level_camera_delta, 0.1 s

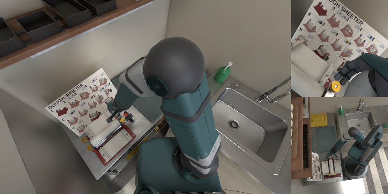R -173 683 302, 5 98 -17, -68 15 72, 50, tips 15 14 124, 24 78 125, 6 79 125. Base. Camera 917, 0 85 53, 100 0 0

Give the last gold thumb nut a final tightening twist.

R493501511517474498492t500504500i500495500m500495500 B500500500
